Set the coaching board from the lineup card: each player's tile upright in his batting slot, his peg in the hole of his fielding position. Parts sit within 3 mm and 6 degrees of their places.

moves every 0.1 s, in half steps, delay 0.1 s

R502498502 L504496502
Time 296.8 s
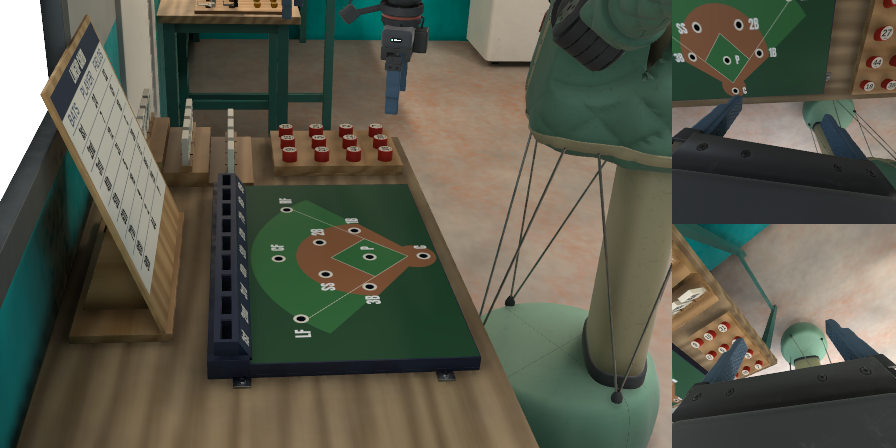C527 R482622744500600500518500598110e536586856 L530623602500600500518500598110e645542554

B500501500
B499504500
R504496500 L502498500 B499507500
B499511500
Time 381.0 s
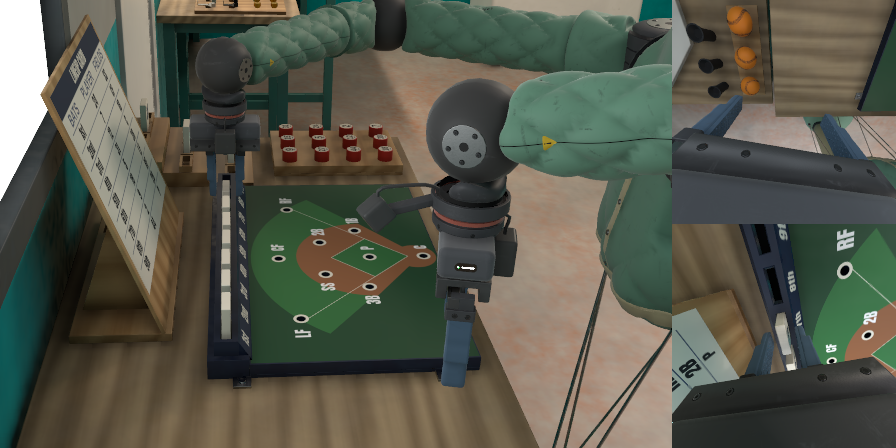C527 R461657587500600500599500510031e532609692 L532623426500600500514500599110e649542383

R497454562
R496472586
R495492602e534498551
R494504608e540504555
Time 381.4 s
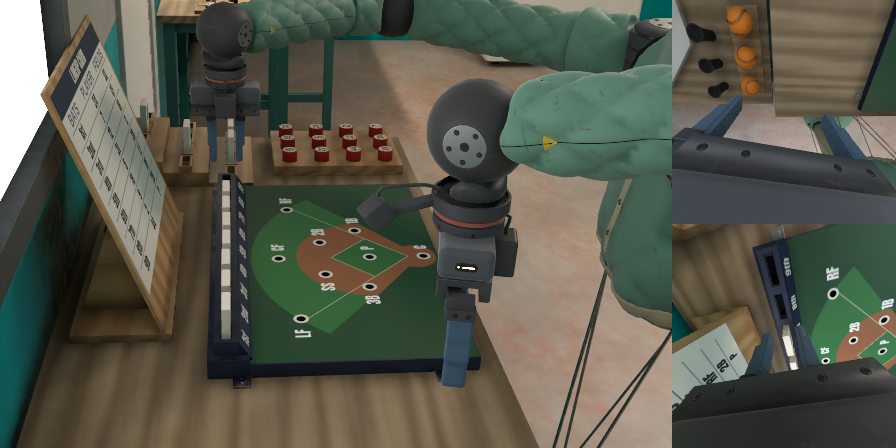C527 R460649602500600500599500510031e540606702 L532623426500600500514500599110e649542383

R494508608e540506551
R492510608e541508547
R492508608
R494510608
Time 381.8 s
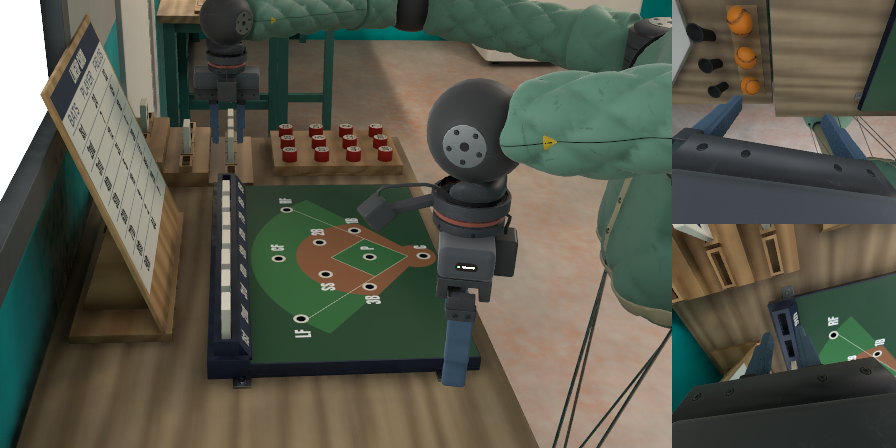C527 R458651625500600500599500510031e550607715 L532623426500600500514500599110e649541383

R494512606
R495512602
R495512590
R496514576
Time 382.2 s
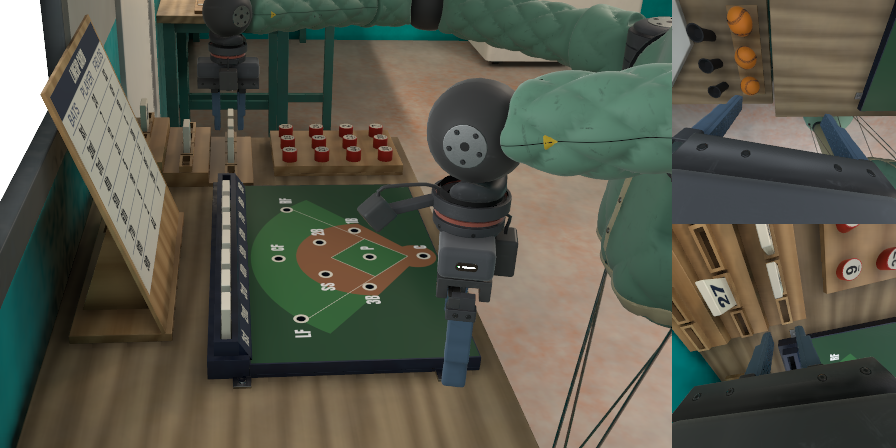C527 R456654648500600500599500510031e559609723 L532623426500600500514500599110e649542383

R496516556
R497514540500500500500
R501512518
R501508508
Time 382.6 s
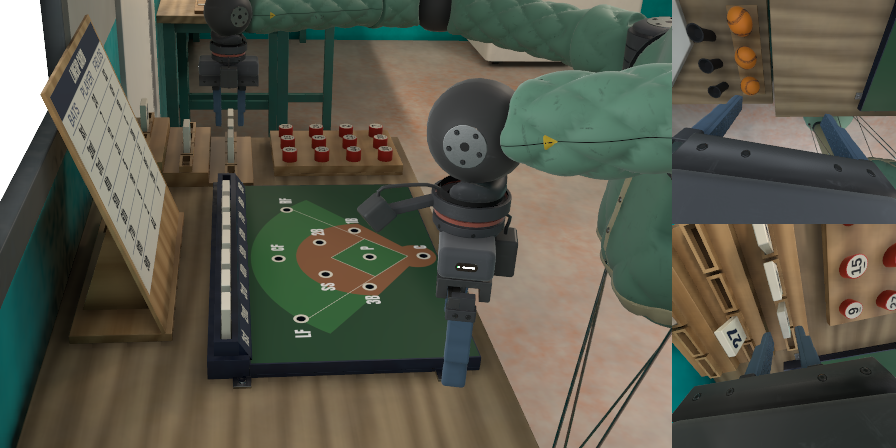C527 R455658659500600500599500510031e563610726 L532623426500600500514500599110e649542383

hold
hold
R504498500
hold
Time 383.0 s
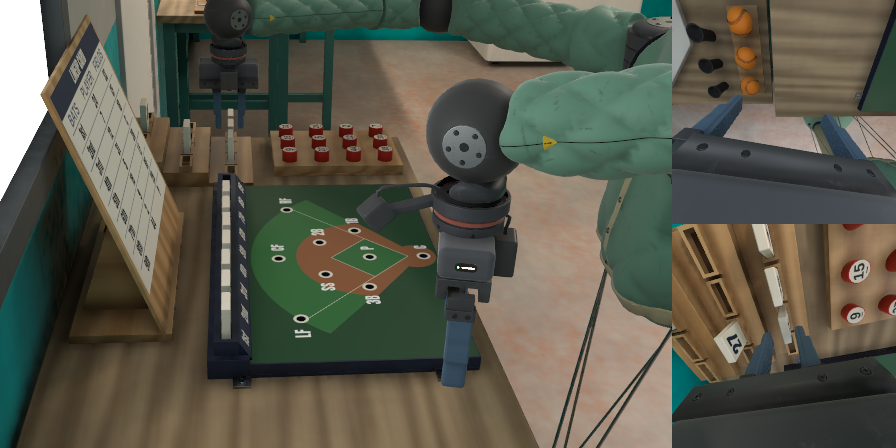C527 R455659659500600500599500510031e563611726 L532623426500600500514500599110e649542383

R504508502
R504526502
R504540500e492514493
R502544500
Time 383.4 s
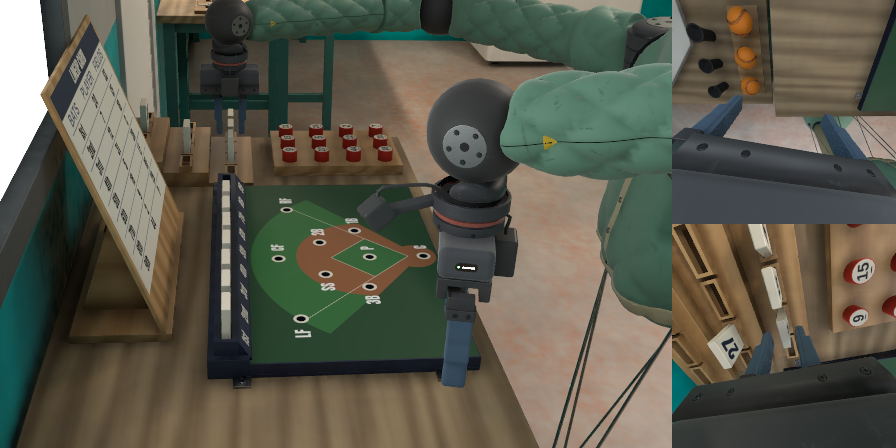C527 R456665659500600500599500510031e563612726 L532623426500600500514500599110e649542383

R502536502
R504522502
R502508500
R502502500
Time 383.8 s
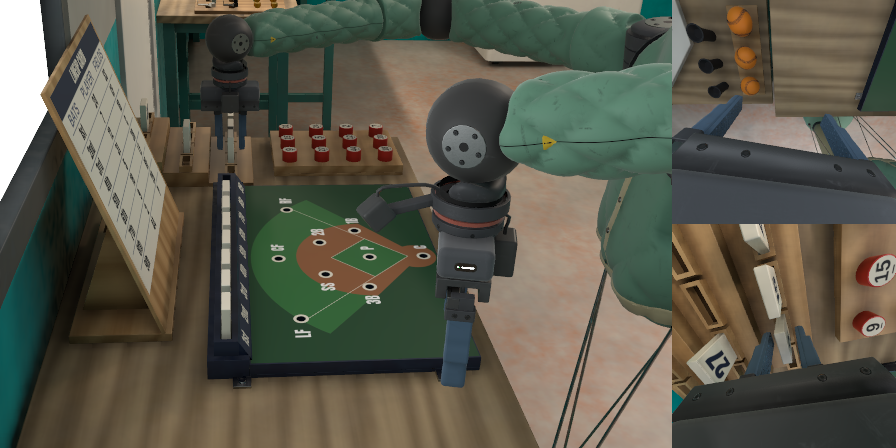C527 R455671659500600500599500510031e563615726 L532623426500600500514500599110e649542383

hold
R502498502500500500469
hold
hold
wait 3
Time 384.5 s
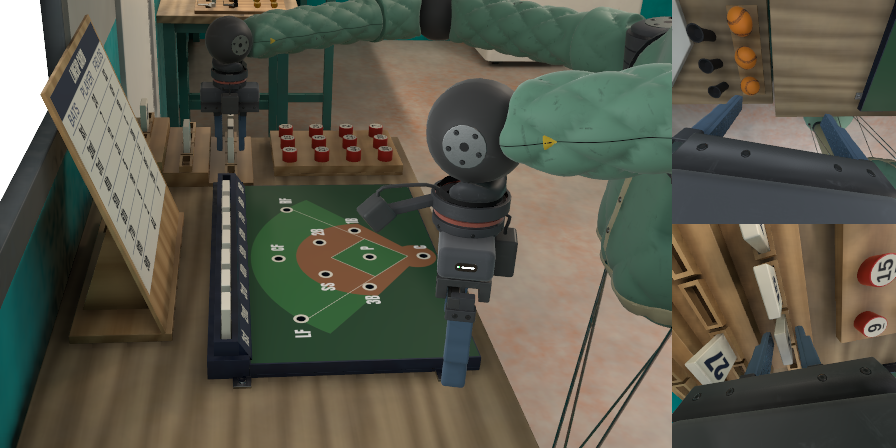C527 R455671659500600500599500510028e563615726 L532623426500600500514500599110e649542383

hold
hold
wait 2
R504482502
R504466500
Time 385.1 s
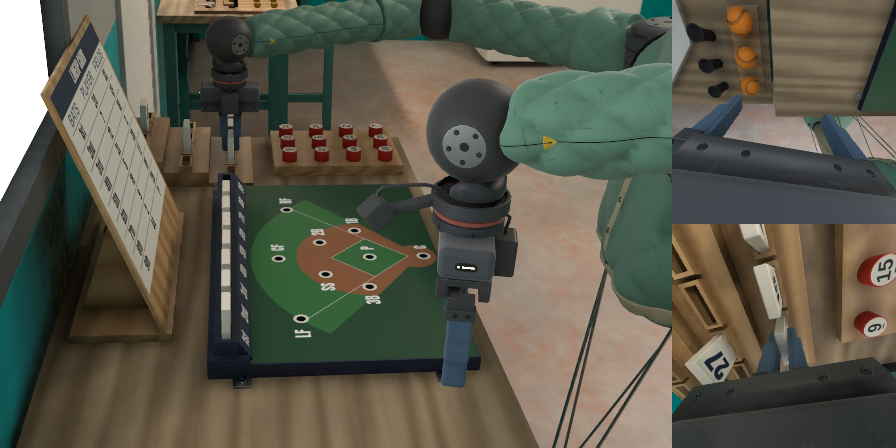C527 R455671659500600500599500510011e563614726 L532623426500600500514500599110e649542383

R503456490
R504454474
R506456446
R508464420
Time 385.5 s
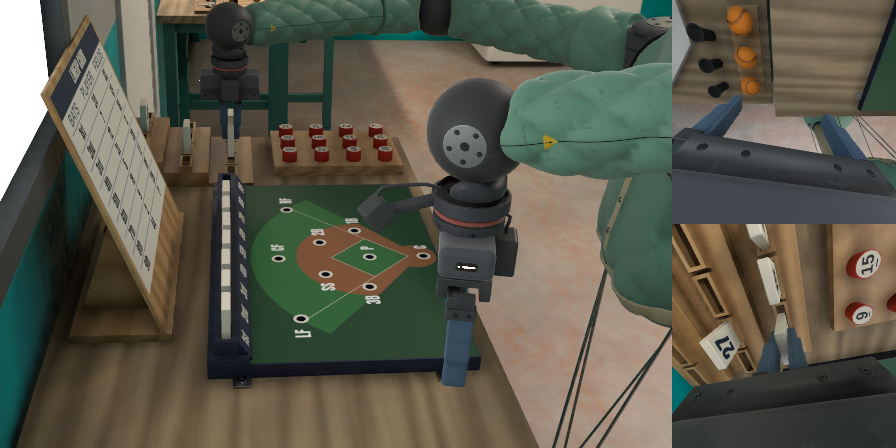C527 R456661655500600500599500510011e560611724 L532623426500600500514500599110e649542383

R509474408
R509476402e453492456
R509478404e453490454
R509480402e452494450
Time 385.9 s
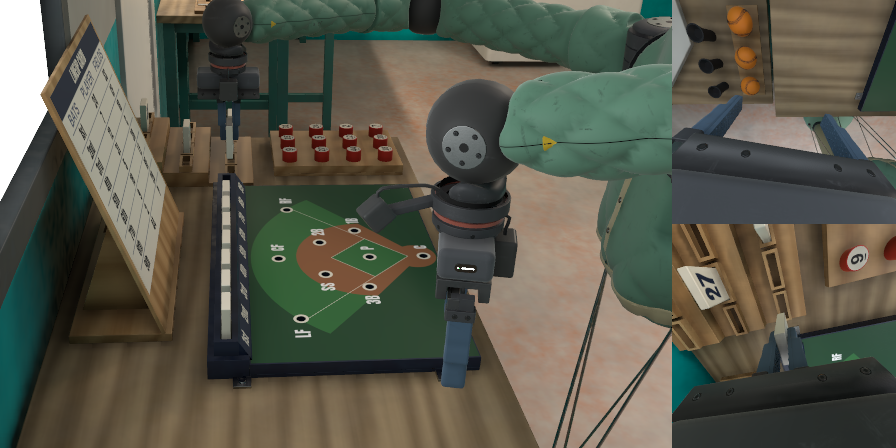C527 R457656634500600500599500510011e551609716 L532624426500600500514500599110e649542383

R509484404e452496448
R509484408
R508486418
R509490428
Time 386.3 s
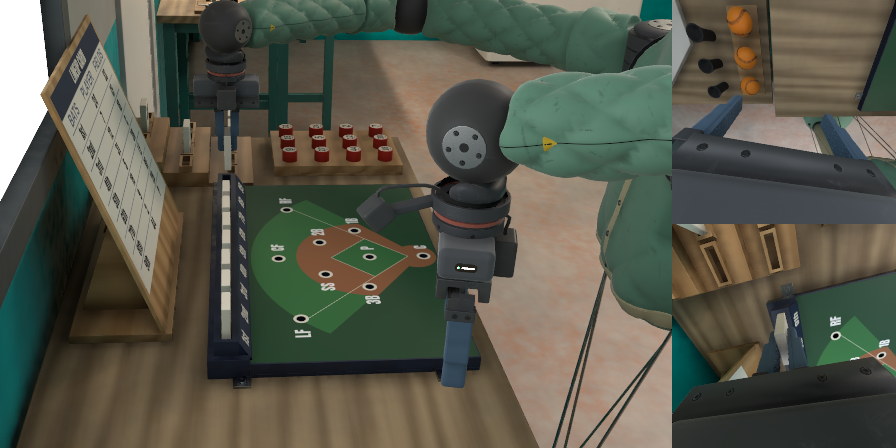C527 R459653613500600500599500510011e542607706 L532623426500600500514500599110e649542383

R508498444
R505502458
R504506478
R503508492
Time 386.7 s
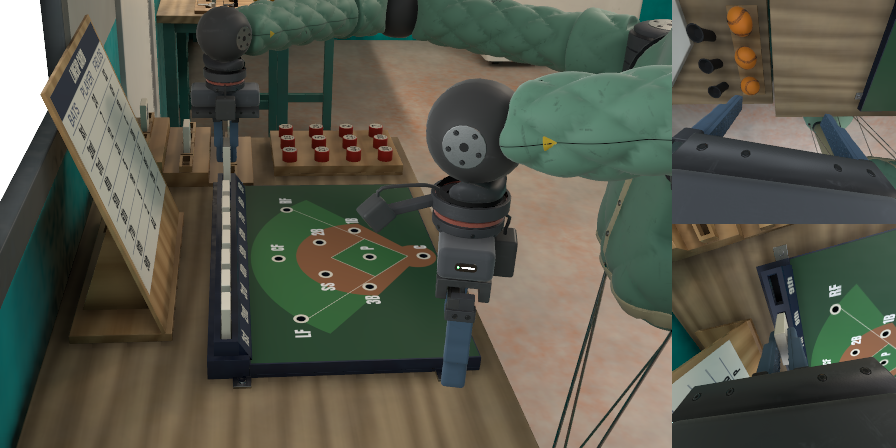C527 R459653601500600500599500510011e538608700 L532623426500600500514500599110e649542383

R502508500
R502508500
hold
hold
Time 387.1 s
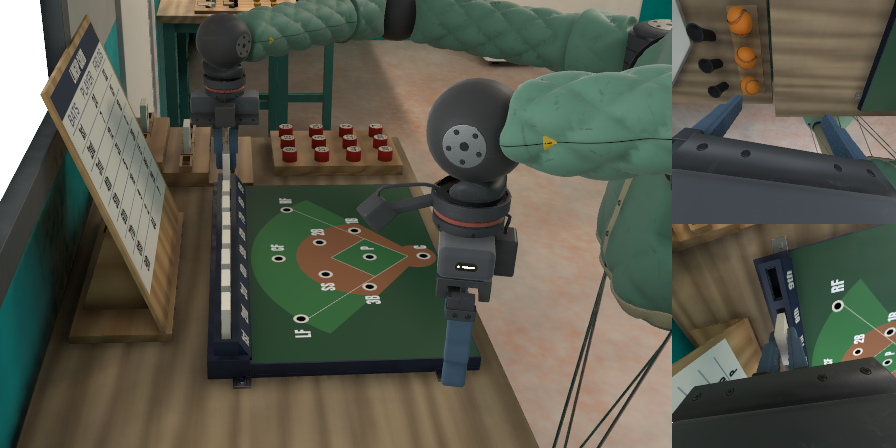C527 R460656601500600500599500510011e538609700 L532623426500600500514500599110e649542383

hold
R502508504
R502518504
R502524504
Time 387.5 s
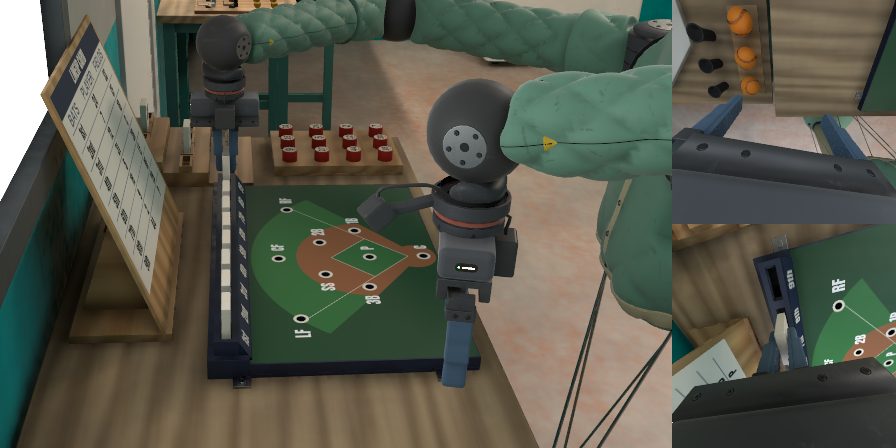C527 R459657601500600500599500510011e538610700 L532623426500600500514500599110e649542383

R502526502
R502526502
R502520500
R502514500
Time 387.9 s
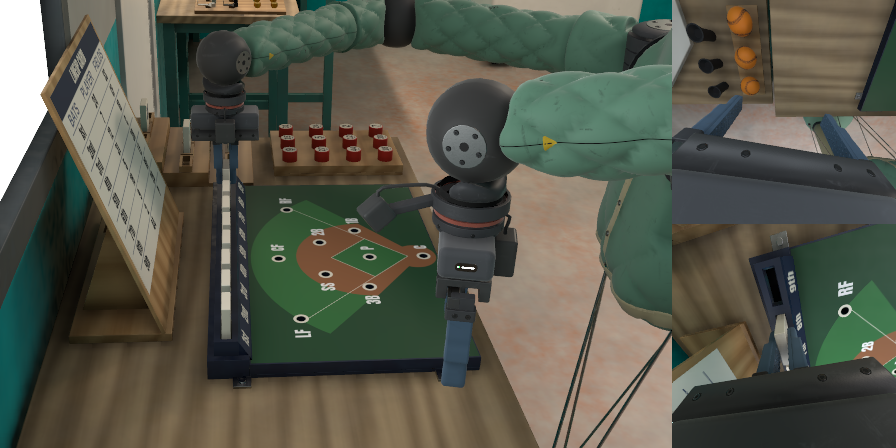C527 R459663601500600500599500510011e538613700 L532623426500600500514500599110e649542383

R504508502
R504502502
hold
hold
